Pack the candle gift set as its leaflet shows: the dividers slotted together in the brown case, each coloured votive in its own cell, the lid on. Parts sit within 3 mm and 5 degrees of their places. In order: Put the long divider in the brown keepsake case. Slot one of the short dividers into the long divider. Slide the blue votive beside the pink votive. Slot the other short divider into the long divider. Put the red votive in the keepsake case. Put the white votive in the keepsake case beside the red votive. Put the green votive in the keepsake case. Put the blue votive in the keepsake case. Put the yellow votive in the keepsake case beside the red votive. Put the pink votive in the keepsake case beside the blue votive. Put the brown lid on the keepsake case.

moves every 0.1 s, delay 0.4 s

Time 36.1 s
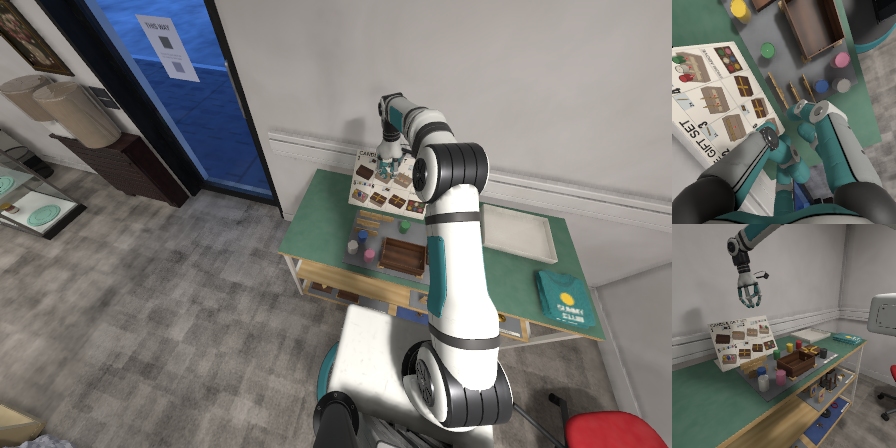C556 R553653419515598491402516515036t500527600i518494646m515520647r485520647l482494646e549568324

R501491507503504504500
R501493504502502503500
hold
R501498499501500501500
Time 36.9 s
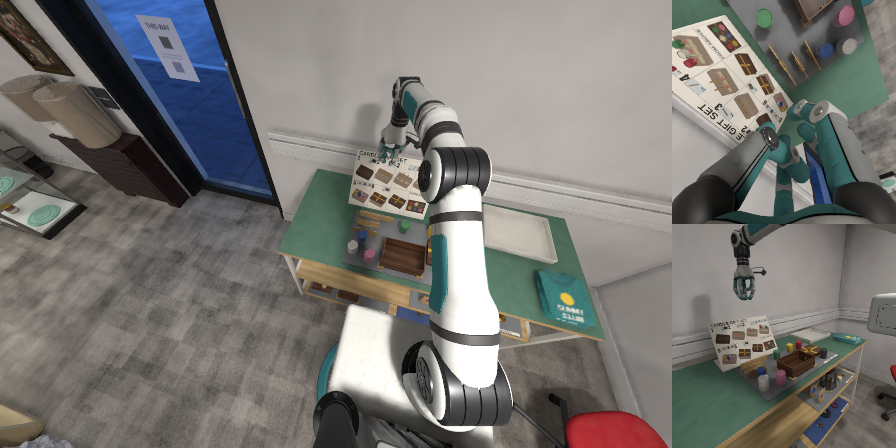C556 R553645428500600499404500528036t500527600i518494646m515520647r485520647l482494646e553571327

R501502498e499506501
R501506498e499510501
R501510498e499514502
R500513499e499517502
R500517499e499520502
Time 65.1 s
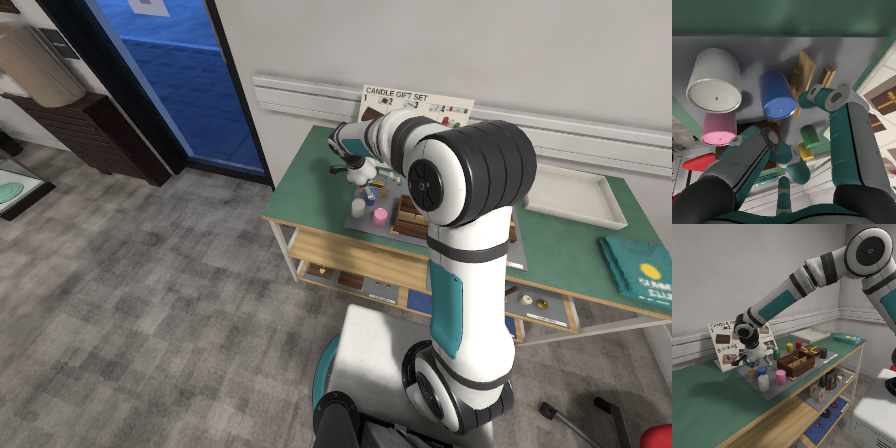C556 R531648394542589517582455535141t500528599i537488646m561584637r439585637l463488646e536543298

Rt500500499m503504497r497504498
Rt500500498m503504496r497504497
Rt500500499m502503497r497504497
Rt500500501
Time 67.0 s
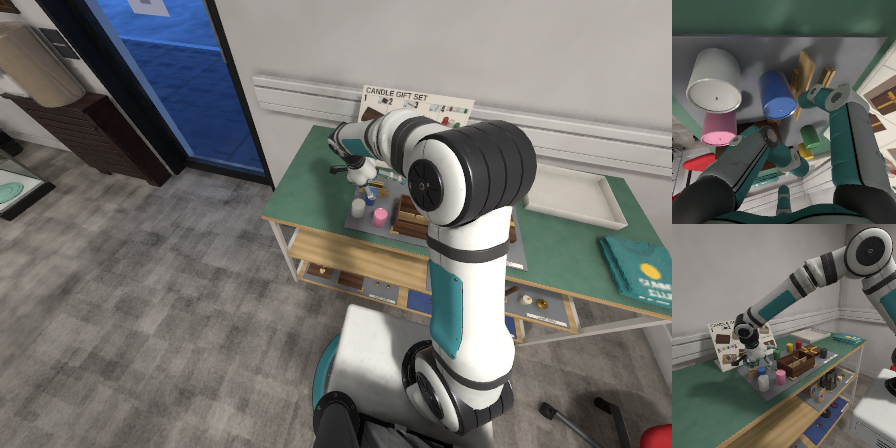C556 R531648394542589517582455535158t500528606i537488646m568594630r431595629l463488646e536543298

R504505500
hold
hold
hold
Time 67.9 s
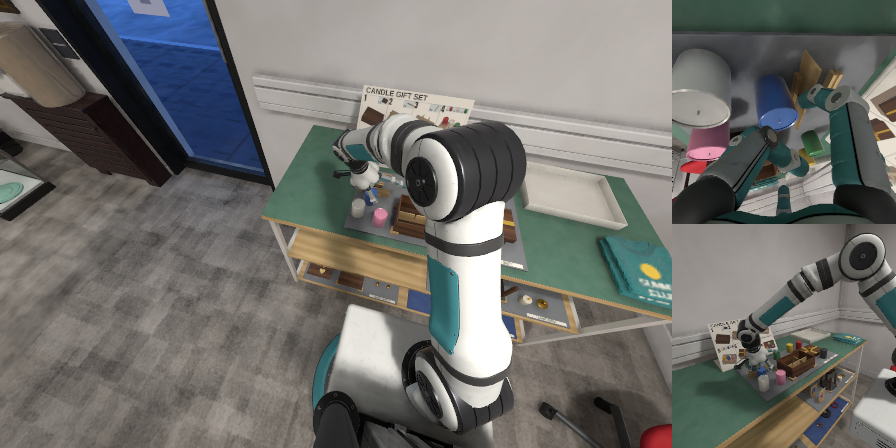C556 R534654395542589517582455535158t500528606i537488646m568594630r431595629l463488646e536545301

Ri493502499l508503498
Ri491503498l511503497
Ri489503497l512503496
Ri487503496l513502496
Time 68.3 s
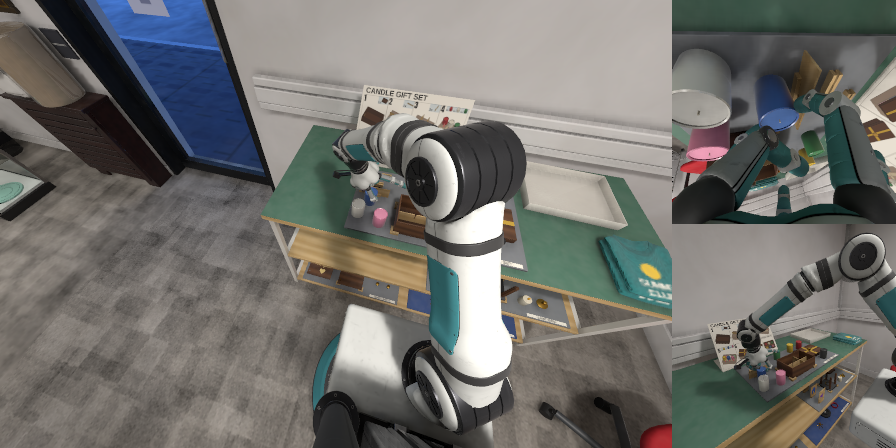C556 R534654395542589517582455535158t500528606i530490647m568594630r431595629l470490647e536545301

Ri485501495l514501495
Ri485500495l514500495
hold
R502498498
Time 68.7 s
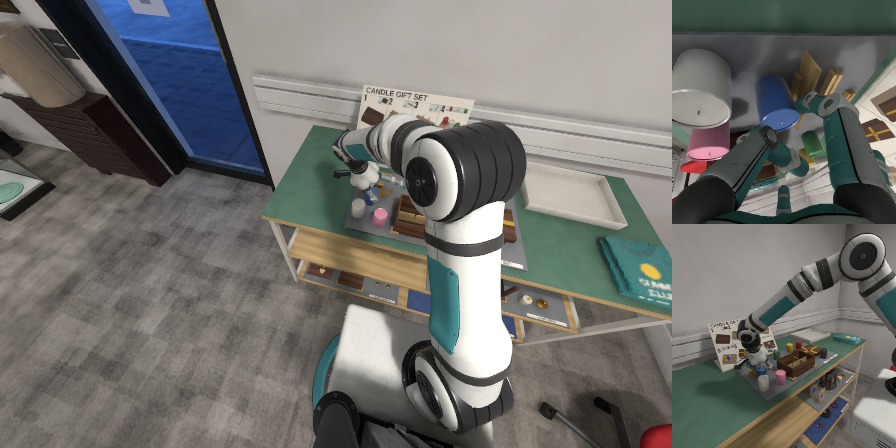C556 R534654395542589517582455535158t500528606i530492648m568594630r431595629l471492647e536545301

R506492494
R513487488
R522488481
R529493475
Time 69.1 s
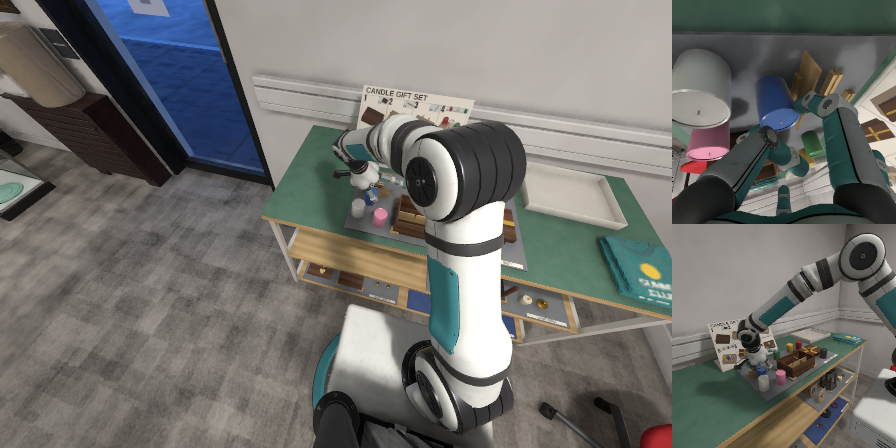C556 R534654395542589517582455535158t500528606i529491648m568594630r431595629l471491648e536545301

R526498478
R517501485
R508502493
hold
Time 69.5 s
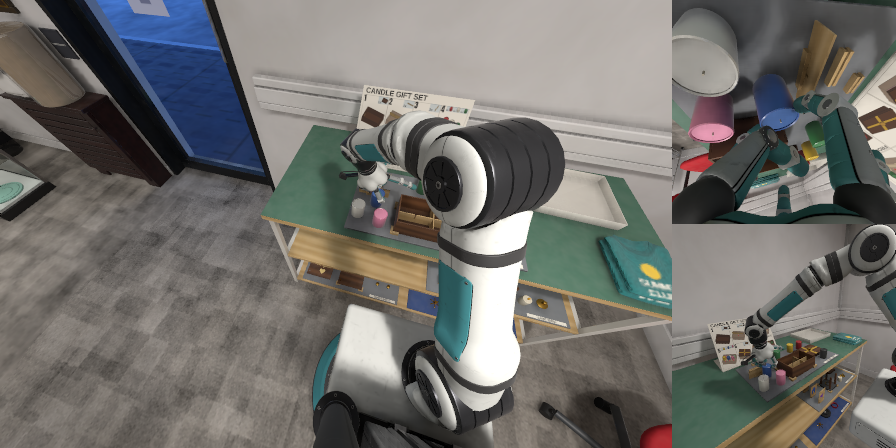C556 R540650390542589518582455535158t500528606i529491648m568594630r431595629l471491648e539541296

hold
hold
R500498498502500499500
R500498497503500498500
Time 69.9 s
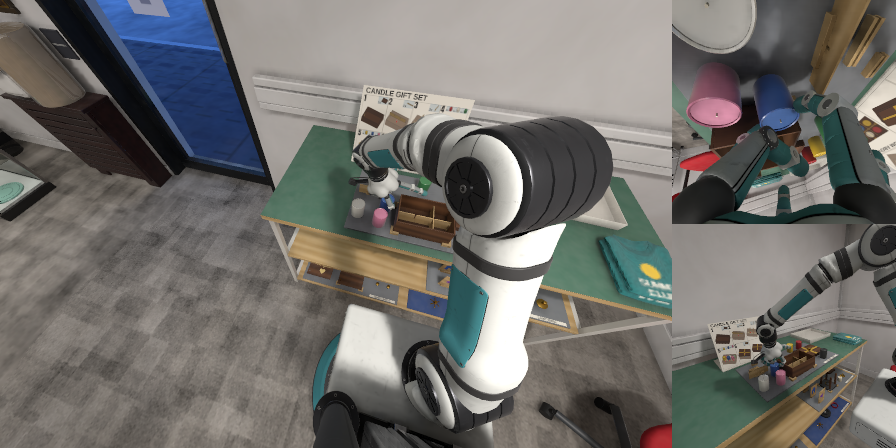C556 R547651384541589518582455535158t500528606i529491648m568594630r431595629l471491648e542537291

R500501497
R500504499
R501506499
R501505499
R501503499
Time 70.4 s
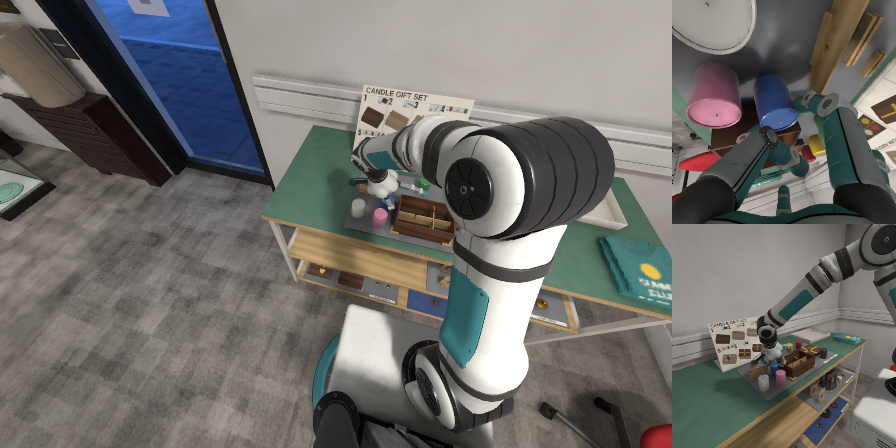C556 R547651384543588519582453534158t500528606i529491648m568594630r431595629l471491648e542537291

hold
hold
Rt500500496i507498500l493498500
hold
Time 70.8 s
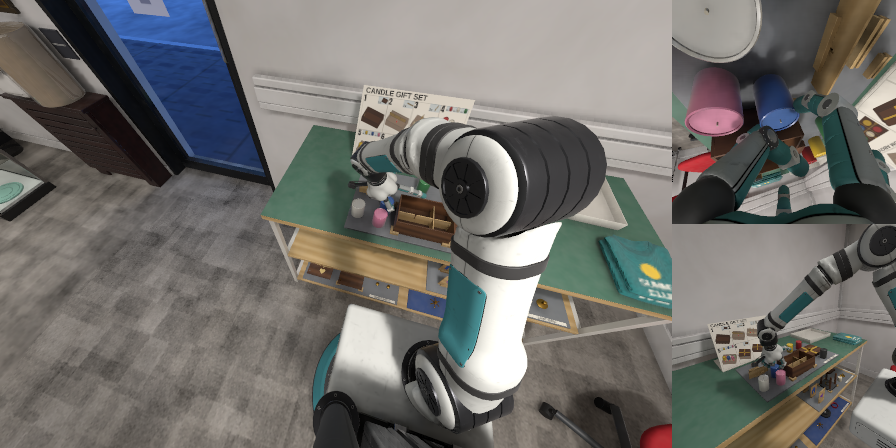C556 R547653384543588520581453534158t500528606i529491648m568594630r431595629l471491648e542538292

Rt500500496i507498499l493498499
Ri507498500l493498500
Ri503499500l497499500
Rt500500501i501500499l499499500
Rt500500503i499500499
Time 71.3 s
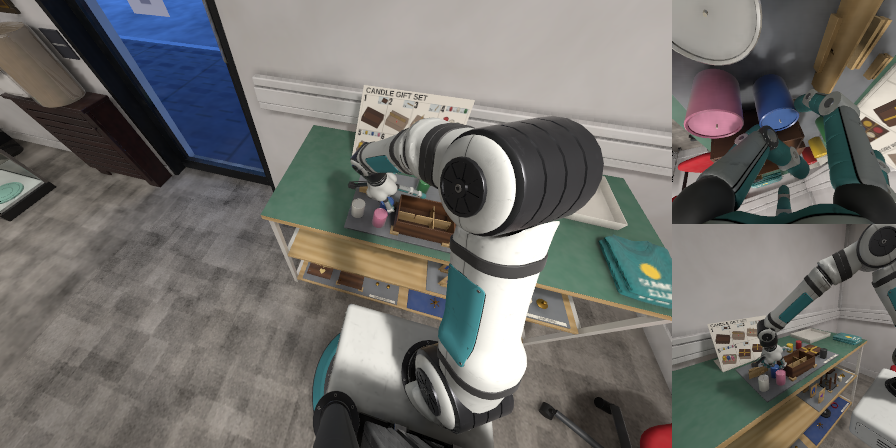C556 R547654384543588520581453534158t500528603i533490648m568594630r431595629l468490648e542538292

Rt500500504
hold
Rt500500502
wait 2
R501492499
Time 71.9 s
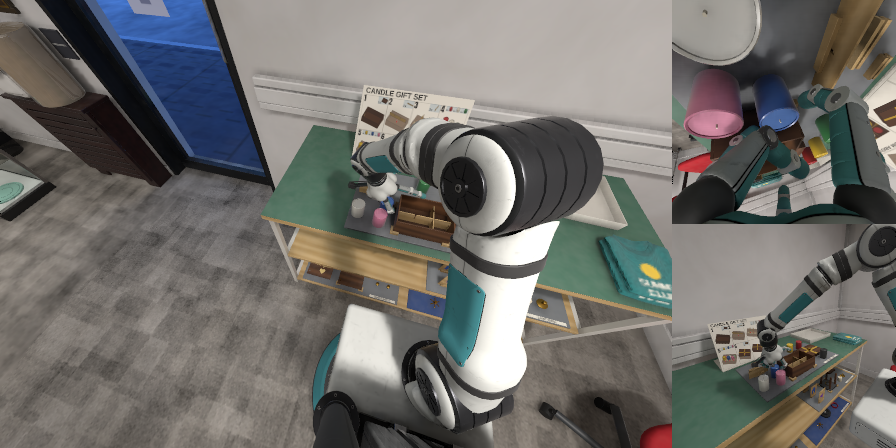C556 R547654384543588520581453534158t500528605i537488647m568594630r431595629l463488647e542538292

R500486499500499500500
R500486501499492500500
R499489504497484499500
R499493506496476498500
R498496507496471497500
R498497507495469497500
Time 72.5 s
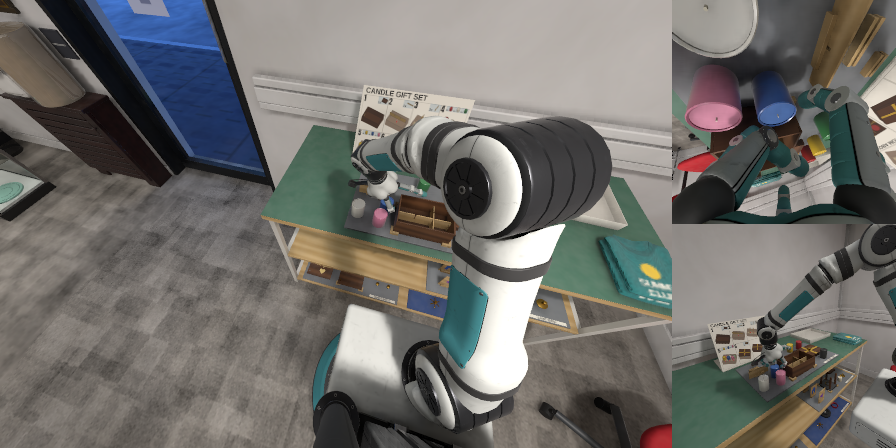C556 R547651384543588520581453534158t500528606i537488647m568594630r431595629l463488647e542537291

R499497507495468498500
R499497507495468498500
R499498507495468497500
R499499507495468497500
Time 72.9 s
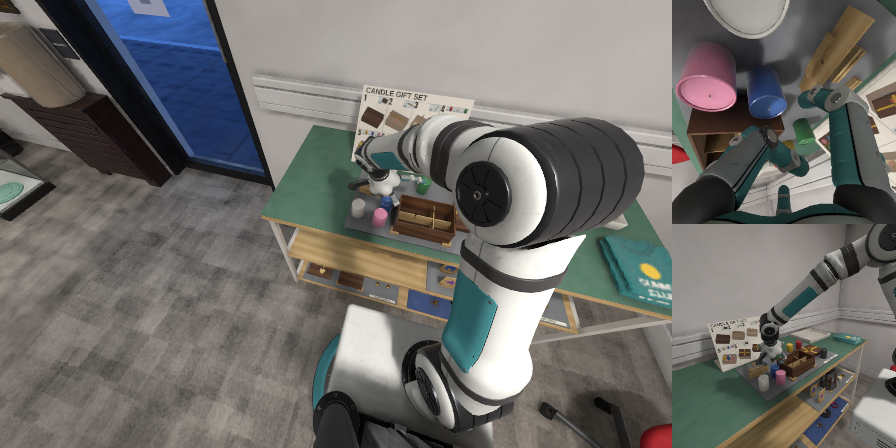C556 R546648387537588529563453562158t500528606i537488647m568594630r431595629l463488647e544535287

R499499508495468498500
R498498508494469498500
R498498508492471497500
R499499508490471497500
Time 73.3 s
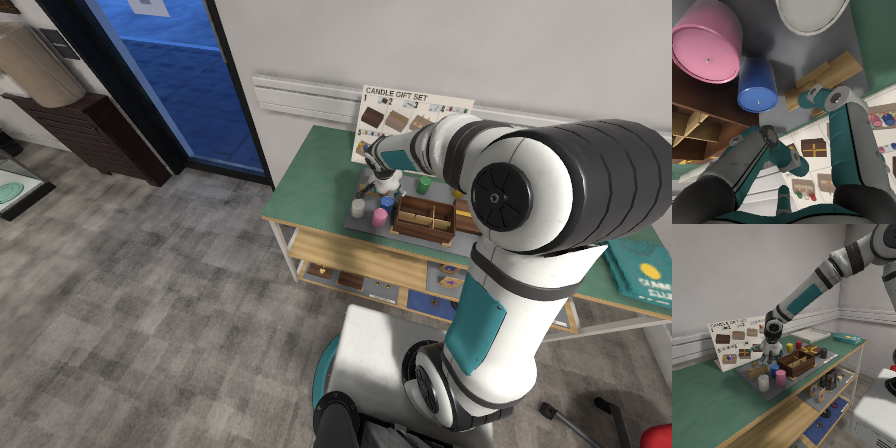C556 R545647391525590537524458587158t500528606i537488647m568594630r431595629l463488647e546534285

R498500509490470498500
R498501509489469498500
R498502509489469497500
R498504508490469497500
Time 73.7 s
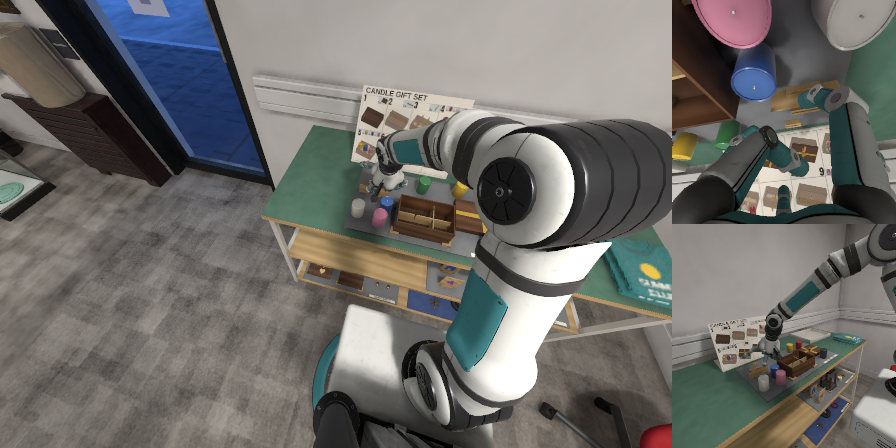C556 R544647395511593536480467592158t500528606i537488647m568594630r431595629l463488647e548535287

R499505508490469497500
R499505508489470497500
R498505508489471497500
R498504506492476498500
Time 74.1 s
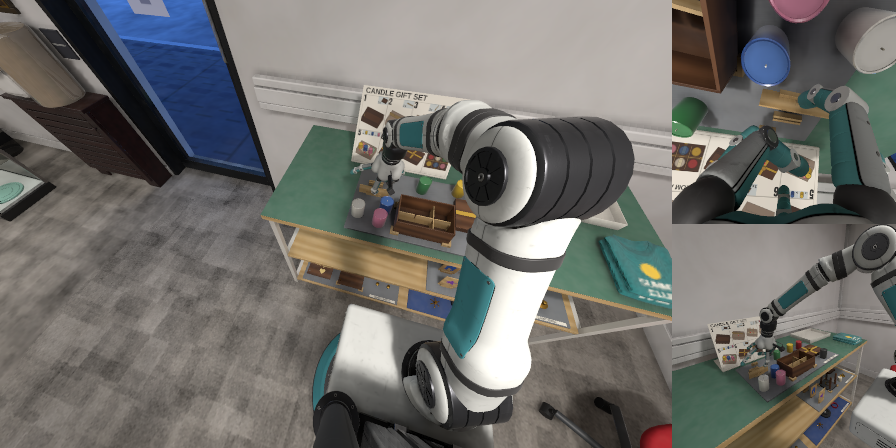C556 R542648399501597522439483577158t500528606i537488647m568594630r431595629l463488647e549539295

R499502503495483499500
R500500501497491499500
hold
R501500499500499500500
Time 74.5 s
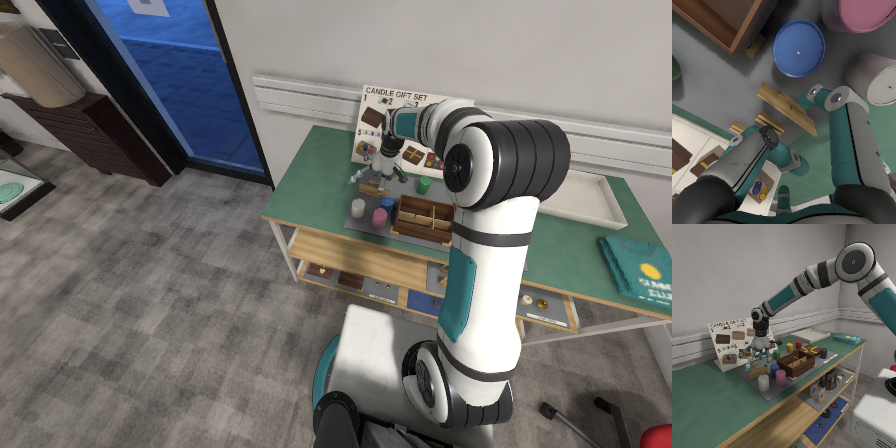C556 R541651402499600506410497543158t500528606i537488647m568594630r431595629l463488647e549546306

hold
hold
Ri494502500m498497503l506502499
Ri494502501m494491508r505493506l506502501
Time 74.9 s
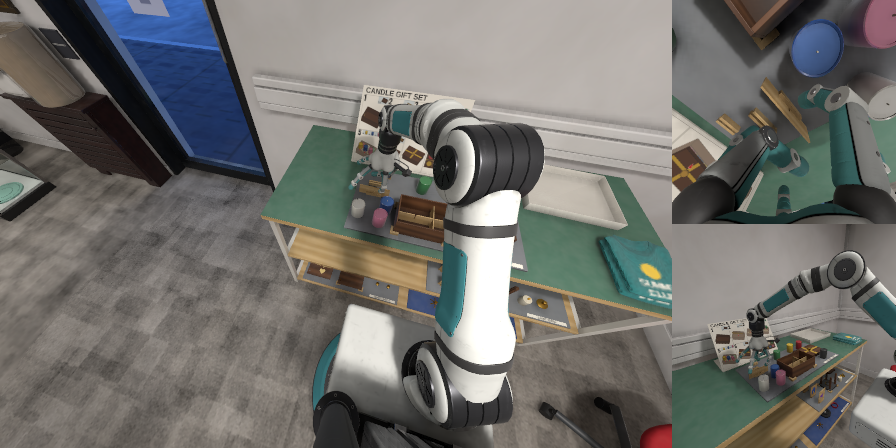C556 R541652403500600500404500528158t500528606i537488647m568594630r431595629l463488647e548549309

Ri494502501m492489509r508489510l506502501
Ri494502501m492488509r508489510l506502501
Ri494502501m491488508r509488509l506502501
Ri493502500m491488507r509488508l507502500
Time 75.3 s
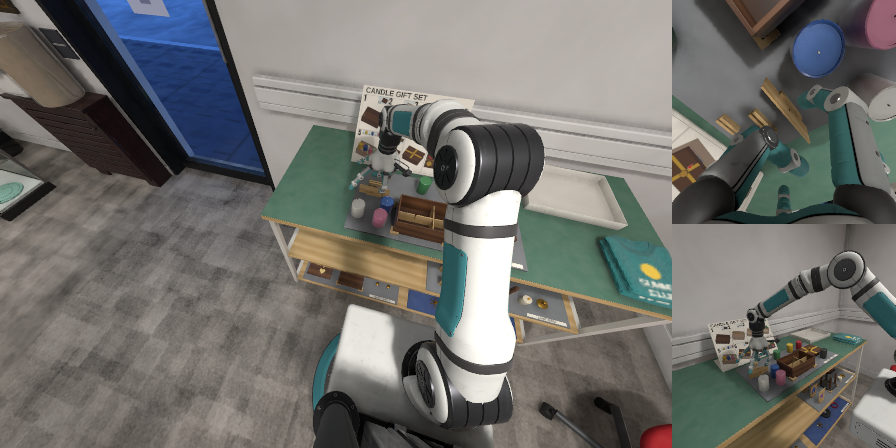C556 R541652403500600500404500527157t500528606i535489647m567593631r431595629l465489647e548549309

Rt500500497i492503499m491488506r509488507l508503499
Rt500500493i491503498m491487505r509488506l509503498
Rt500500496m491487504r509487505l508502498
Rt500500497i495501499m491487504r509487505
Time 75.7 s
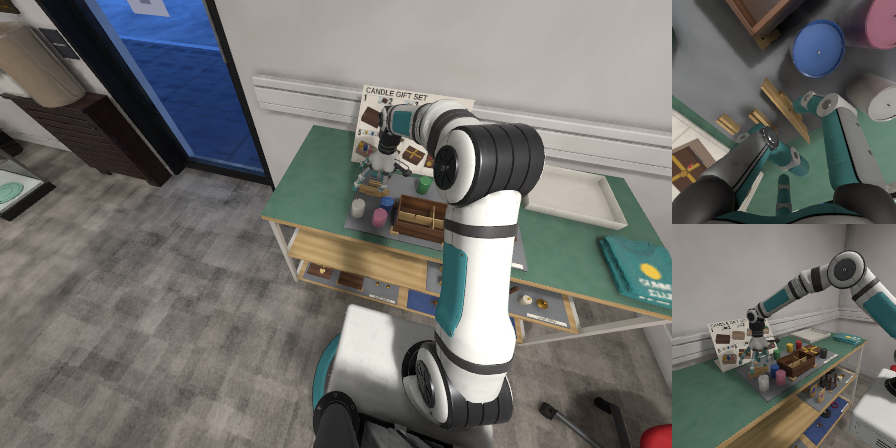C556 R541652403500600500404500527135t500529607i528491648m557579642r440582641l472491648e548549309

Rt500500499m490487503r510487504
Rm490487502r510487503
Rm490487501r510487502
Rm491487500r510487501
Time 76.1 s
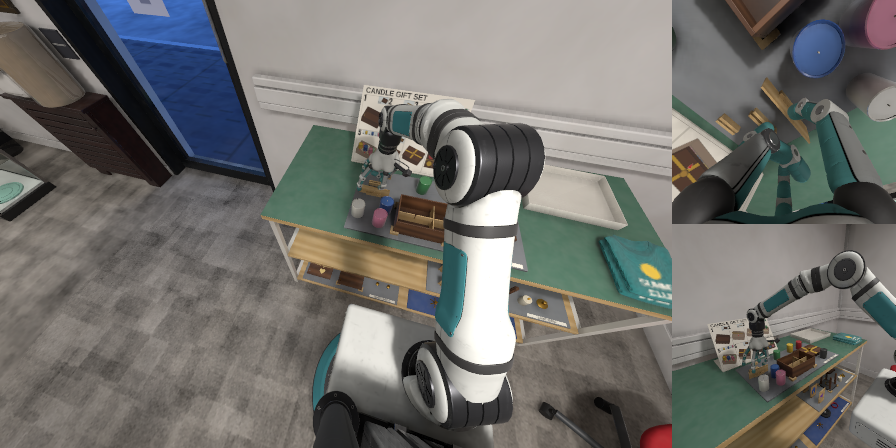C556 R541652403500600500404500527111t500528601i519494647m547564648r451567648l481494647e548549309

Rm491487499r510487500
Rm491487498r509487499
Rm491488498r509487498
Rm493490499r509487498
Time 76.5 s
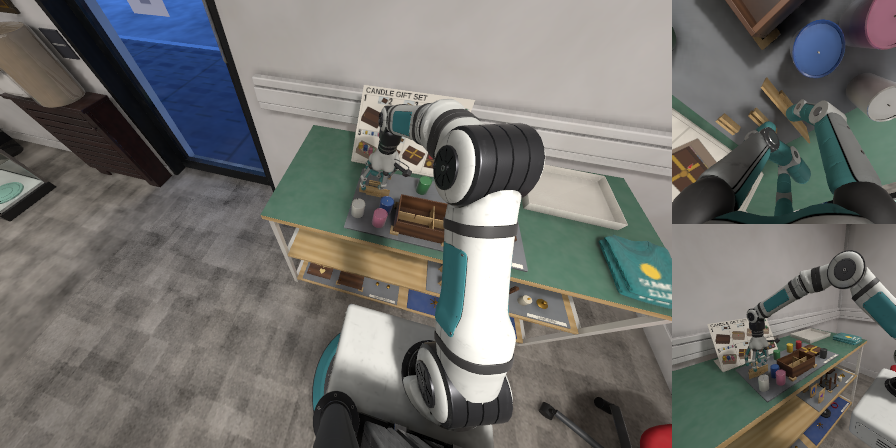C556 R541652403500600500404500527086t500529600i517494647m535549651r462552652l483494646e548549309

Rm494492499r509487497
Rm494492499r508489497
Rm494492499r508490497
Rm494492498r506492498
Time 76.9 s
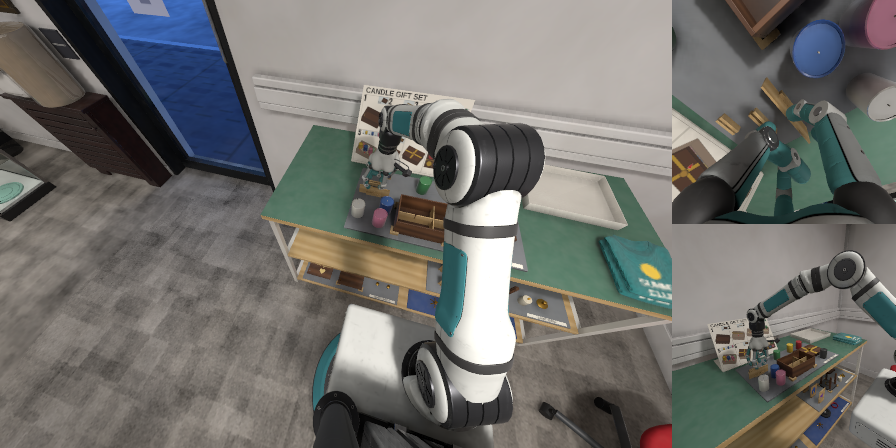C556 R541652403500600500404500527064t500529600i517494646m526536649r472539651l483494646e548549309

Rm495494499
R500500499m497496499
R500506499
R500512499
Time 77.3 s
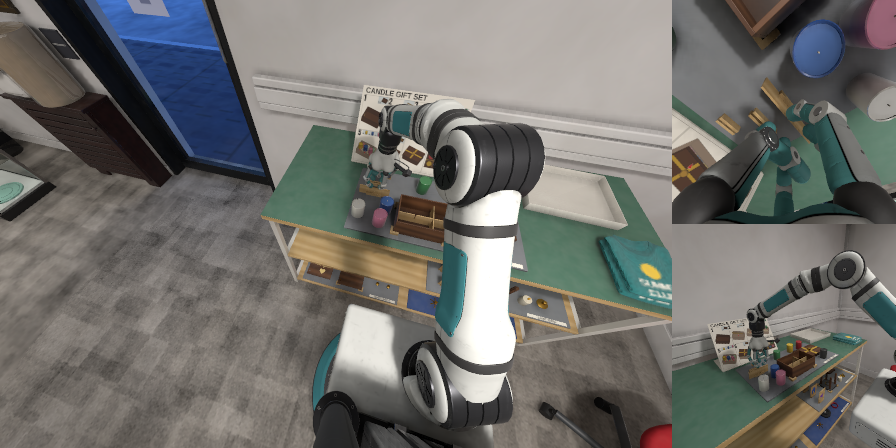C556 R541652403500600500404500527043t500528600i517494646m518525648r483524648l483494646e548549309

R501513499500501500500
R501511499
R501510498
R501508498
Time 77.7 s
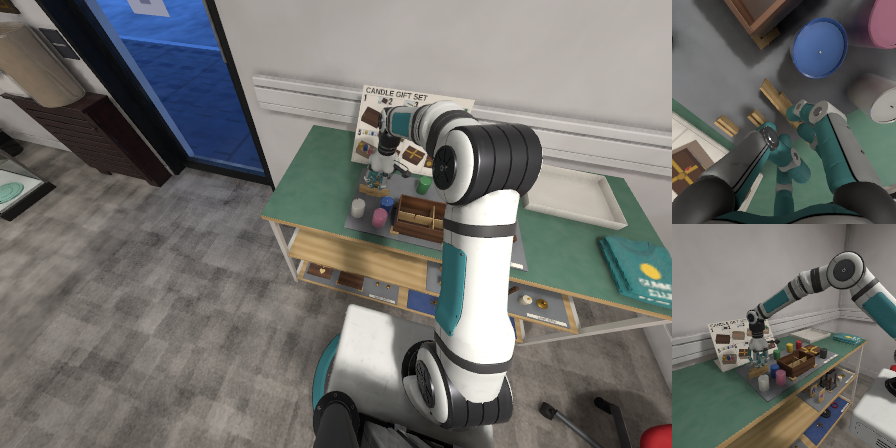C556 R541654403500600500404500527036t500529600i517494646m515520647r486520647l483494646e548550310

hold
R500500499
R500499499
hold
